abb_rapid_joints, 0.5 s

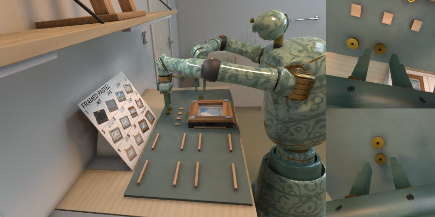R joints 122 40 -99 111 -111 104 -54, 495 -156 71, 1 2 -100, 100 2 1, 34. L joints 120 3 -108 49 145 -105 77, 651 54 72, 0 0 -100, 0 100 0, 34. Torso joints 191. Base. Camera 414 1149 531, 22 -89 -40, -98 -19 -10
T_ROB_R: MoveAbsJ [121.8,39.8,-98.6,110.6,-110.8,104.3,-54.1], vmax, fine, tool0;
T_ROB_R: g_MoveTo 34.4;
T_ROB_L: MoveAbsJ [119.6,3.1,-107.6,49.0,144.7,-105.4,76.6], vmax, fine, tool0;
T_ROB_L: g_MoveTo 34.4;
Set_torso [191.2];
Set_base [0.0,0.0,0.0];

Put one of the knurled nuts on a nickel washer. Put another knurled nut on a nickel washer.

T_ROB_R: MoveAbsJ [116.5,41.1,-100.4,112.5,-114.7,99.2,-50.3], vmax, fine, tool0;
T_ROB_L: MoveAbsJ [114.6,2.2,-107.9,47.0,140.1,-101.5,74.4], vmax, fine, tool0;
Set_base [0.0,0.2,0.0];
